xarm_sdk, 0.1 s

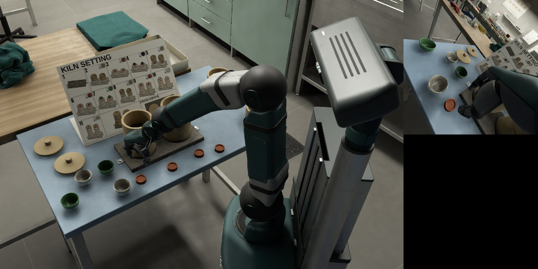R 440 -199 103, 0 0 -100, 87 -50 0, 27, tips 15 18 124, 15 76 125, 6 43 75. Base. Camera 156 680 1006, 7 -75 -66, -100 -9 0
arm.set_servo_cartesian([440.1, -199.1, 102.5, -179.9, -0.1, 60.2])
arm.set_gripper_position(238)
arm.move_thumb(15.4, 17.7, 124.0)
arm.move_index(15.3, 75.9, 124.9)
arm.move_middle(6.3, 43.3, 74.8)
base.move(0.0, 0.0, 0.0)

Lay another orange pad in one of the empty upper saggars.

arm.set_servo_cartesian([440.2, -199.1, 73.5, -180.1, -0.3, 60.3])
arm.set_gripper_position(240)
arm.move_thumb(15.4, 17.3, 124.0)
arm.move_index(15.3, 76.1, 124.9)
arm.move_middle(6.3, 43.3, 74.9)
